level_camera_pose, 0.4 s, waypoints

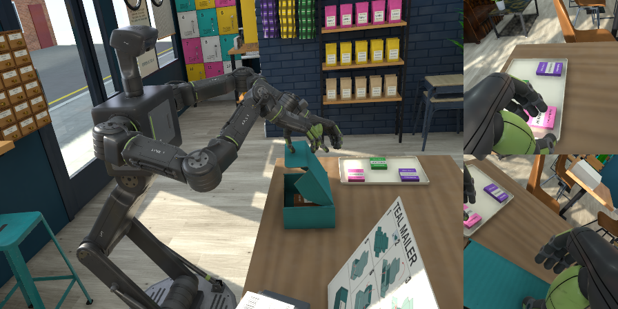R 169 477 1089, 12 99 5, 98 -11 -14, 47, tips 15 16 124, 21 78 125, 4 78 125, -12 78 122, -27 80 109. L 295 553 1237, 20 88 -43, -96 8 -27, 31, tips 16 -26 123, 21 -72 125, 4 -74 125, -13 -72 122, -28 -74 110. Base. Camera 1523, -5 40 92, 99 12 0
R542619522512599505598489486047t500500500i500500500m500500500r500500500l500500500 L574638559520588457404508473031t500500500i500500500m500500500r500500500l500500500 B500500500

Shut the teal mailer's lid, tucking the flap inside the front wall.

R534628523522597503597478485048t500499500l500499500 L577644557506592462411487456025t499497500i500506500m500505501r500506500l500506500
